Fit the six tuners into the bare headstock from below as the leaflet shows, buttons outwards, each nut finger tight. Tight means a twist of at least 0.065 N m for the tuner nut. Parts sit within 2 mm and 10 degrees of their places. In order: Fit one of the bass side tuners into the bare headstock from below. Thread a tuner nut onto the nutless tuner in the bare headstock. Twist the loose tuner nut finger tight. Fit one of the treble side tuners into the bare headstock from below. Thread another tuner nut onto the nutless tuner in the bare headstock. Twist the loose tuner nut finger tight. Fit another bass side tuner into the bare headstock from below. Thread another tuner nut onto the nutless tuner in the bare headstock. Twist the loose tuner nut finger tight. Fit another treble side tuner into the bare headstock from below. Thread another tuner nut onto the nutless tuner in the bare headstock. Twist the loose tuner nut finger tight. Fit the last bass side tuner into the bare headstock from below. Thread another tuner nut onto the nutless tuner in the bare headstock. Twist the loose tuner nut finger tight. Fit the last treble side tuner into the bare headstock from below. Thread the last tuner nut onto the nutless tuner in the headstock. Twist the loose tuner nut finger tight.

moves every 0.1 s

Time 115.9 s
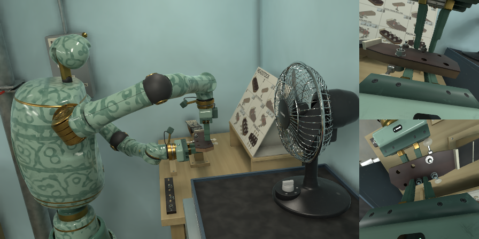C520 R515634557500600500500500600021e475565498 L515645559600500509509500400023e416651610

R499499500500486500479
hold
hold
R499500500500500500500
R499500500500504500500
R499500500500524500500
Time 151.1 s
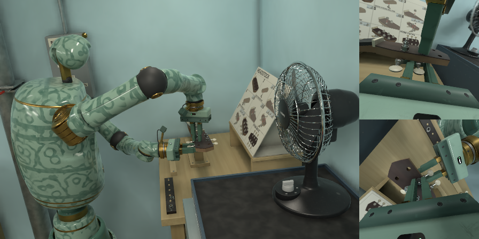C520 R505635557500600500407500536012e472559496 L508645558600500494494500400024e414655621

R499500500500500500509
hold
hold
R500499500500487500500
R500499500500463500500
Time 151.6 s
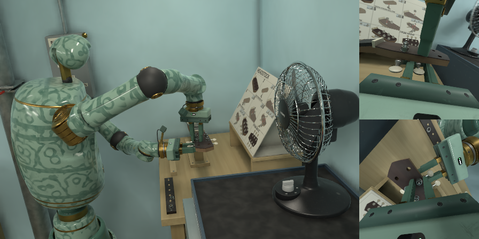C520 R505635557500600500405500530021e472560495 L508645558600500494494500400024e414655621

R500499500500446500500
R499499500501441500500
R499499500501440501500
R500500500500439500500
R500500500500439500500
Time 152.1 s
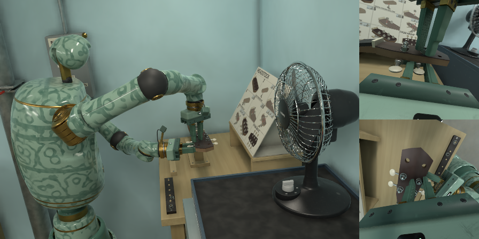C520 R505635557500600500425500434021e473561495 L508645558600500494494500400024e414655621

R499499500500439500500e499498500
R499499500501440501500
R499499500501440501500
R500499500500439500500
R500499500500439500500 L500499500
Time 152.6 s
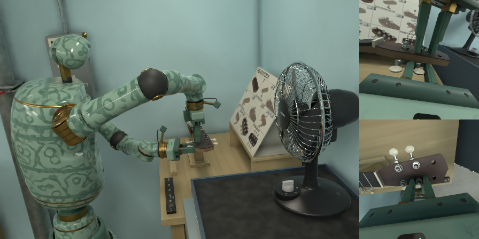C520 R505635557500600500524500403021e473561495 L508645558600500494494500400024e414655621

R499499500501439500500
R499499500501439500500
R500499500501439500500
R500499500500440501500e500499502
R500499500500439501500
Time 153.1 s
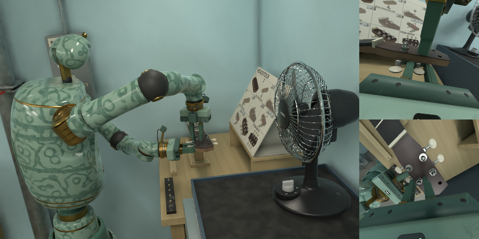C520 R505634557500600500597500477021e473561495 L508645558600500494494500400024e414655621

R499499500500440500500
R499500500501440500500
R500499500501439500500
R500499500500439501500
R499499500500439501500
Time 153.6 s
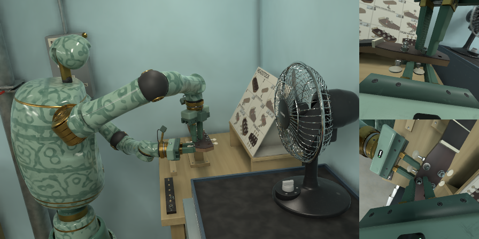C520 R505634557501600500573499568021e473562494 L508645558600500494494500400024e414655621

R499499501500439501500e499498501
R499499500501439500500
R499499500501453500500
R500500500500476500500
R500500500499493500479
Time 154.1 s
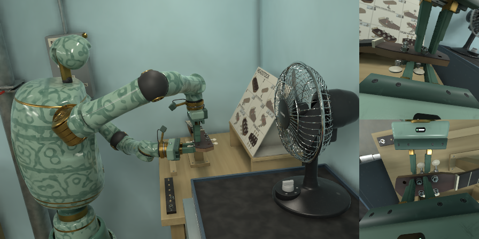C520 R505634557500600501485499599021e473562494 L508645558600500494494500400024e414655621

hold
R499499500
hold
R499499500500514500500
R499499500500537500500
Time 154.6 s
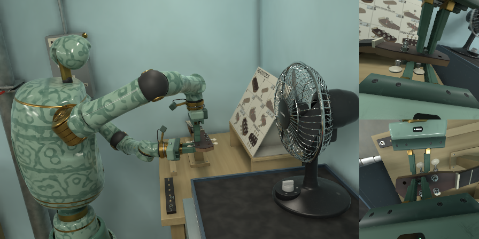C520 R505634557500600500498500600012e473561494 L508645558600500494494500400024e414655621

R499499500500553500500
R499499500500559499500e499497501
R499499500499561499500 L499499500501500500500
R499499500499561500500
R499499500500561500500
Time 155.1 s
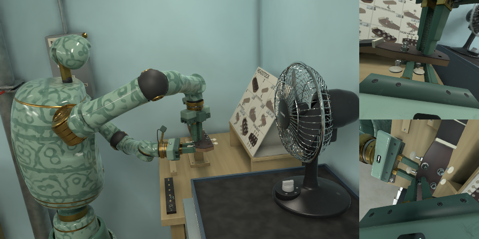C520 R505634557500600500587500550012e473561495 L508645558600500494494500400024e414655621

R499499500500560499500
R499499500499560499500
R499499500499561500500e499497502
R499499500499561500500
R499499500499561500500
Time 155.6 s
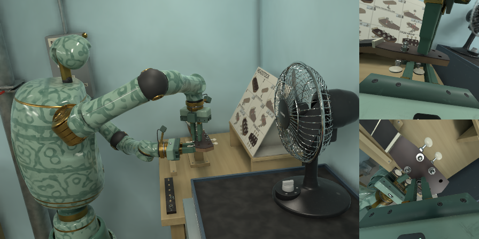C520 R505634557500600500585500447012e473561495 L508645558600500494494500400024e414655621

R499499500499560499500
R499499500500561499500
R499499500500561499500
R499499500499561500500e499497502
R499499500499561500500
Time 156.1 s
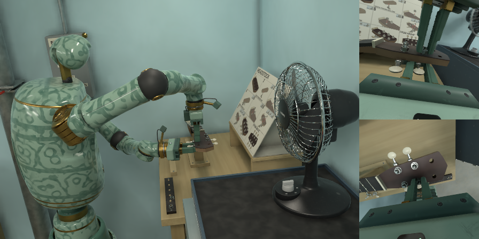C520 R505634557500600500491500400012e473561495 L508645558600500494494500400024e414655621

R499499500499560500500
R499499500499560499500
R499500500499561499500
R499500500499561500500e499497502
R499500500500561500500
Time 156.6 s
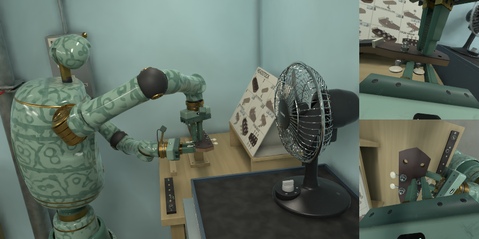C520 R505634557500600500412500452012e473560495 L508645558600500494494500400024e414655621

R499500500500561500500
R499500500499560500500
R499500500499548500500
R499499500500525500500
hold
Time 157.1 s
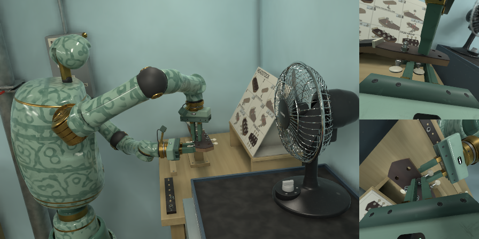C520 R505634557500600500407500536012e472560495 L508645558600500494494500400024e414655621

hold
hold
R500499500500500500510
R500499500500500500509
R499500500
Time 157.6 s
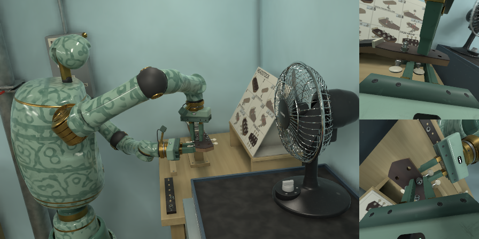C520 R505634557500600500407499536021e472560495 L508645558600500494494500400024e414655621

R499500500
R499500500500487500500
R499499500500464500500
R499499500500446500500
R500499500500440500500
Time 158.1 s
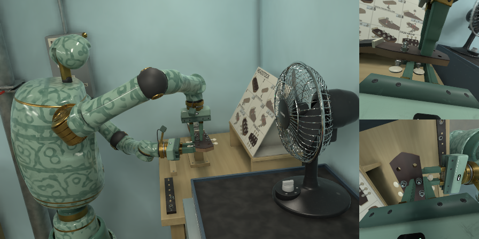C520 R505634557500600500400500493021e473560495 L508645558600500494494500400024e414655621

R500500500500439500500
R500500500501439500500e499498500
R499499500501439501500
R499499500500439500500
R499499500500440500500
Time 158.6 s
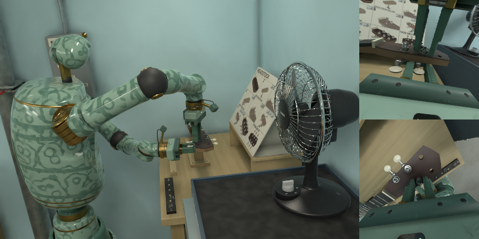C520 R505635557500600500471500404021e473560495 L508645558600500494494500400024e414655621

R500499500500439500500
R500499500501440501500
R499500500501440501500
R499500500501439500500
R499499500500439500500
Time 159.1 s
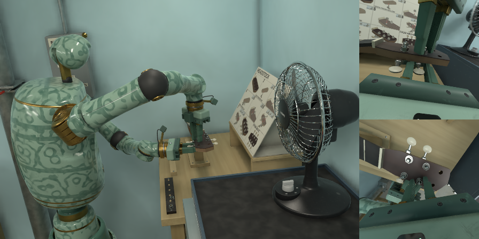C520 R505635557500600500571500430021e473561495 L508645558600500494494500400024e414655621

R500499500500439500500
R500499500500440500500
R499499500501439500500
R499499500501439501500e499498500
R499500500500439501500
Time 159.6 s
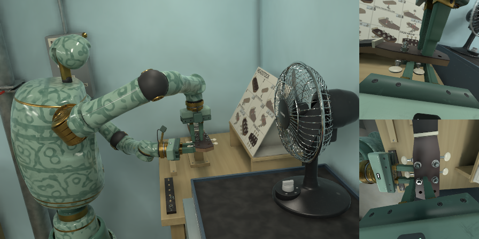C520 R505634557500600500595500531021e473561494 L508645558600500494494500400024e414655621

R500499500500439500500
R499499500500440500500
R499499500500440501500
R499500500500439501500
R500500500501439501500
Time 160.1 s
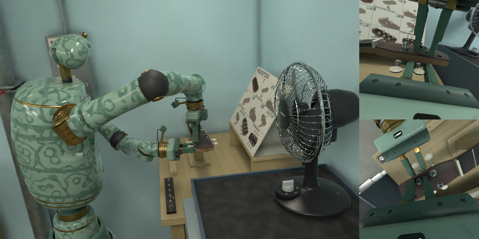C520 R505635557500600500517500599021e473561495 L508645558600500494494500400024e414655621

R499499500501452500500
R499499500500475500500
R499499500500493500479
hold
hold
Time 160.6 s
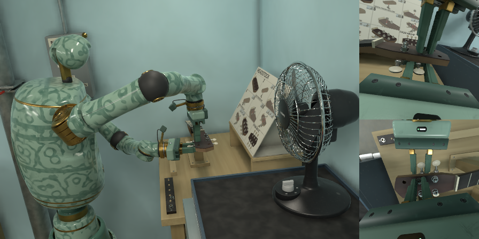C520 R505634557500600501484499599012e473562494 L508645558600500494494500400024e414655621

hold
R499500500500513500500
R499500500499535500500
R499500500499551500500e499497502
R500500500500556499500
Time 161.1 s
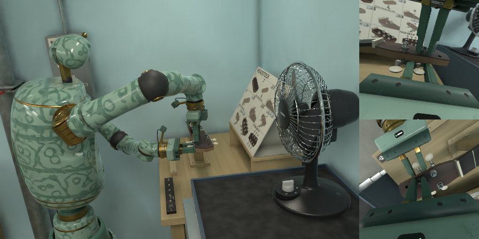C520 R505634557500600500536500593012e473562494 L508645558600500494494500400024e414655621

R500500500500557499500
R500500500499557500500
R500500500499558500500
R499500500499557499500
R499500500499557499500e499497502
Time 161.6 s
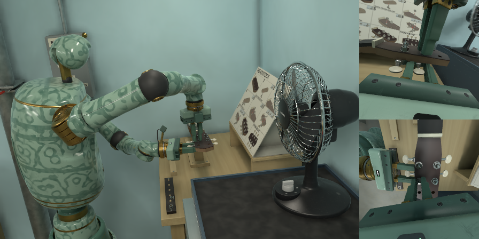C520 R505635557500600500598500518012e473562495 L508645558600500494494500400024e414655621

R499500500500558499500
R499500500500558499500 L500499500
R499500499500557500500
R499500499499557500500
R499500500499557500500
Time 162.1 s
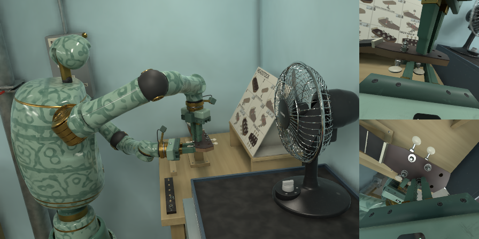C520 R505635557500600500566500425012e473561494 L508645558600500493493500400024e414655621

R499500500499557500500e499497502
R499500500499558500500
R499500500499557499500
R499500500499557499500
R499500500499558500500
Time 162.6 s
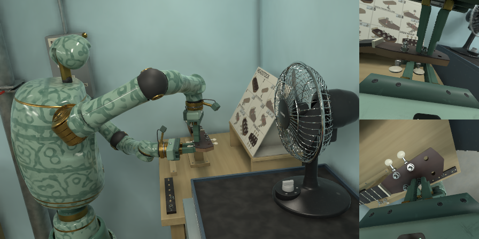C520 R505635557500600500469500405012e473560495 L508645558600500493493500400024e414655621

R499500500500558500500
R499500500499557500500
R499500500499557500500e499497502
R499500500499558500500
R499500500499557500500
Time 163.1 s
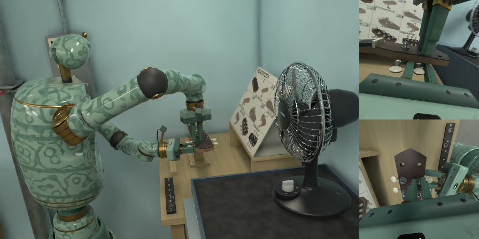C520 R505635557500600500402500478012e473560495 L508645558600500494494500400024e414655621

R499500500500545500500
R499500500500523500500
hold
hold
R499500500500500500500
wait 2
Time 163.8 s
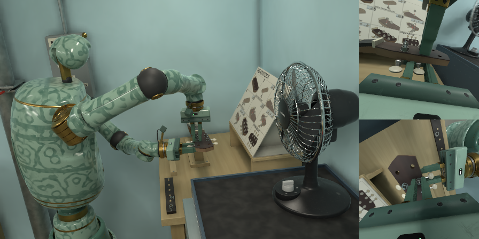C520 R505635557500600500400500509012e473560495 L508645558600500494494500400024e414655621

R499500500500500500510
R499500500500500500509
hold
R500499500
R500499500500488500500
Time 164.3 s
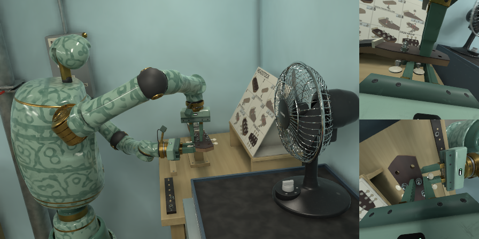C520 R505635557500600500400500507021e473560495 L508645558600500494494500400024e414655621

R500499500500465500500
R499499500500448500500
R499500500500443500500
R499500500500442500500
R500499500501441501500
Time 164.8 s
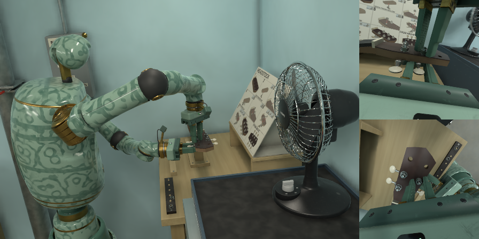C520 R505635557500600500434500425021e473561495 L508645558600500494494500400024e414655621

R500499500501442501500e499497502
R500499500501442500500
R499499500500442500500
R499499500500441500500
R500500500501442500500
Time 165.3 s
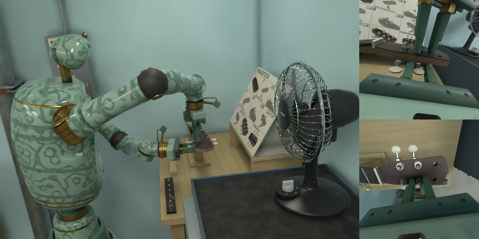C520 R505635557500600500533500406021e473560495 L508645558600500494494500400024e414655621

R499500500501442500500
R499499500500442500500
R499499500500442500500
R500499500500442501500
R500500500500442501500
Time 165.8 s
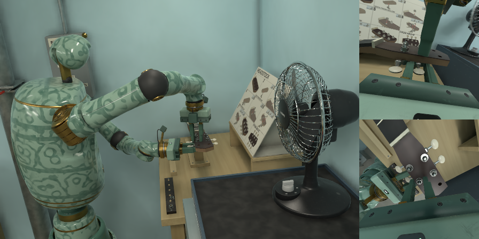C520 R505635557500600500598500481021e473561495 L508645558600500494494500400024e414655621

R500499500501442500500
R499499500501442500500
R499499500500442501500
R499500500500442501500e500498503
R499500501500454500500
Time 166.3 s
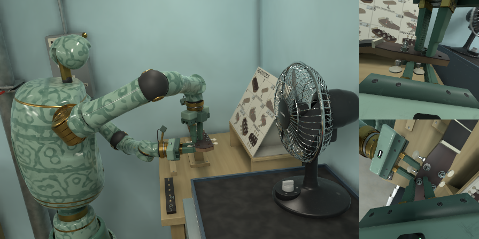C520 R505635557500600500567500575021e473561495 L508645558600500494494500400024e414655621

R499499500500476500500
R500499500500494500479
hold
hold
hold
R499500500500513500500
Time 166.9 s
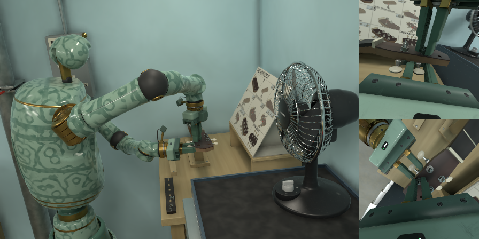C520 R505635557500600500557500582012e473561495 L508645558600500494494500400024e414655621

R499500500500536500500
R499500500500554500500
R499500499500560499500
R499500499499560499500
R499500500499561500500
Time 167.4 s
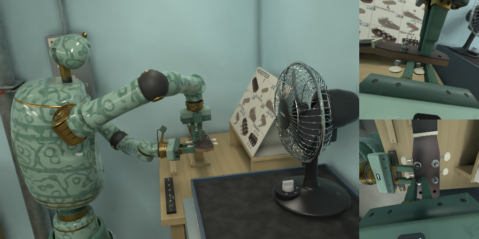C520 R505635557501600500600499508012e473562494 L508645558600500493493500400024e414655621

R499500500499561500500e499496504
R499500500499561500500
R499500500499561500500
R499500500499562500500
R499500500499561499500
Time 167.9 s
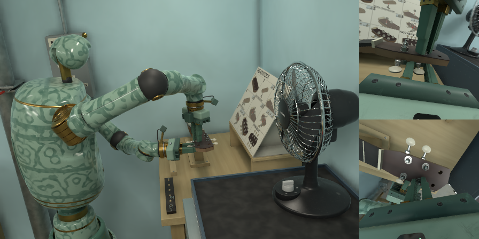C520 R505635557500600500562500421012e473561495 L508645558600500493493500400024e414655621

R499500500499561499500
R499500500500561499500
R498500500500561500500
R498500500499561500500e499497502
R498500500499561500500
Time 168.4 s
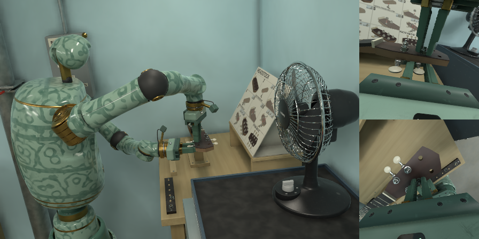C520 R505635557500600500449500414012e473561495 L508645558600500493493500400024e414655621

R498500501499561500500
R498500501500561500500
R499500501500556500500
R499500501500545500500
R499500501500530500500
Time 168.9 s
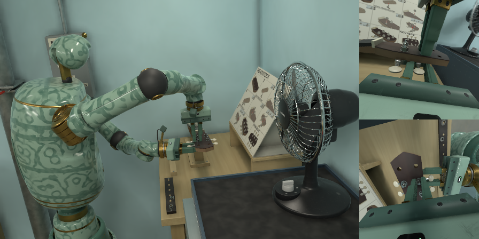C520 R505635557500600500400500496012e473560495 L508645558600500493493500400024e414655621

R499500501500514500500
hold
hold
R499500501500500501510 L500500500500500499510
L500500500500500499504
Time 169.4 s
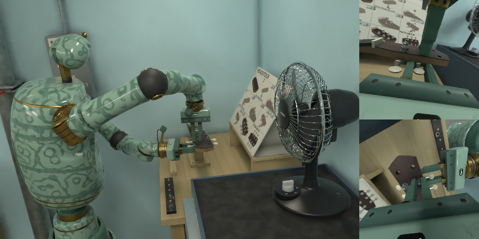C520 R505635557500600500400500509022e473560495 L508645558600500493493500400024e414655621

R500500500500500500500
hold
hold
hold
R499498500 L499500500
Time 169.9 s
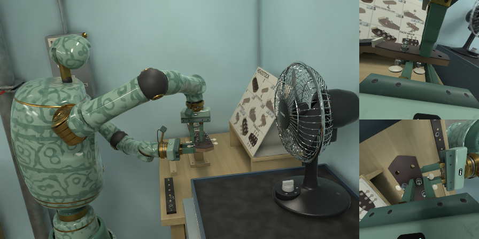C520 R505635557500600500400500509022e473561495 L508645558600500493493500400028e414655621

R499492500 L499507500
R499485501501498500504e495490500 L497515500500499500508
R496482507501490499500 L488521502500498500500
R492483514501480498500 L476522504500496500500
R487490524502466496500 L462520509500493500500
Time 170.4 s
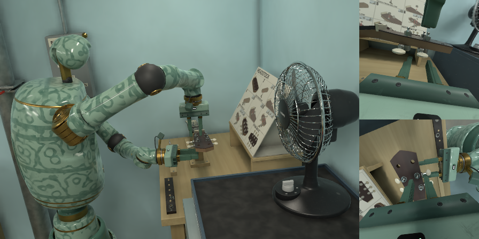C520 R504630558501600501400501499026e471556496 L505651559600500495495500400036e409658621

R483497531503455495500 L453515514500490500500
R481501535503449495500 L454512524500492500500
R480501537503448495500 L459512534500495500500
R480501538504447495500 L466513543
R479502537504446495500 L472512547
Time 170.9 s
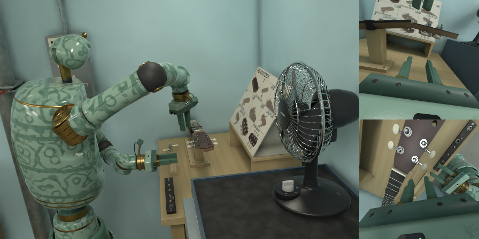C520 R494628577506599510441511420026e472557504 L481660572600500507507500400036e390667630

R480503536504446494500 L475512548e475499549
R481505536504447494500 L475512548e475495549
R484507535504451495500 L475511548e474492547
R485510535504456495500 L477511546
R487516538504461493500 L483508536
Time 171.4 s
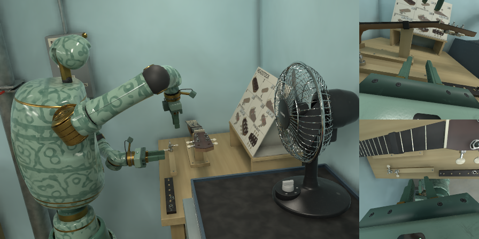C520 R484632595502598520528518406026e474562514 L467666595600500507507500400036e375664654

R489521542504465491500 L488505523
R491527545504467491500 L494502512
R492529545504468491500
R493530544505468491500
R493530544505468491500
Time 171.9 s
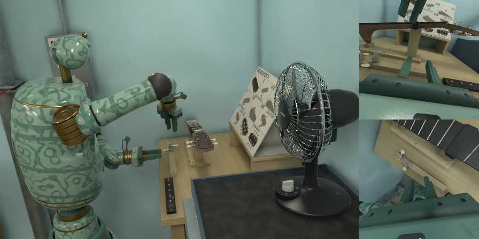C520 R478645618502596528579515441026e474573533 L463667602600500507507500400036e371662659

R493530544505468491500
R493531544505468491500
R493529542505469491500
R494526539504472491500
R495520529503479493500
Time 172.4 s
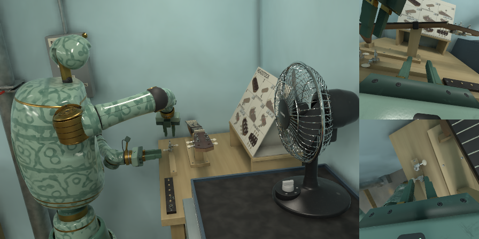C520 R474661640499594535600504494026e468589551 L463668602600500507507500400036e371662659

R497513519502487496500
R499506508502494498500
hold
R501500500
hold
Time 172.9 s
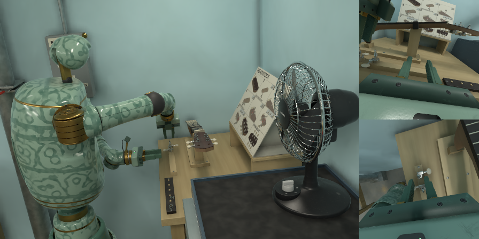C520 R473664645498593537600500506026e465594555 L463667602600500507507500400036e371662659

hold
hold
hold
R499504501
R499510503
R498518506
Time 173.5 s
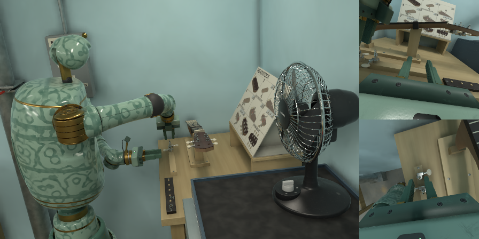C520 R473667646498593537600500506026e465595556 L463667602600500507507500400036e371662659

R498522507500501500500
R498520506
R499514504
R499507502
R500502501
